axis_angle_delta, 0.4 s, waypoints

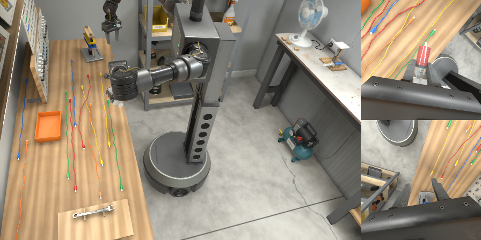R 477 -235 1133, 1 0 -100, 76 65 1, 54. L 462 143 994, 20 -28 -94, -81 -58 0, 27. Base. Camera 374 1269 2050, -18 -66 -73, -98 13 12

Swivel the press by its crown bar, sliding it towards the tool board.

right position: 0.4 0.3 -0.1; rotation: -0.58 0.81 0.03 0.3
left position: 0.2 0.3 -0.2; rotation: -0.65 0.76 -0.01 0.3; gripper: 1.8
base: -2.3 0.0 -3.0
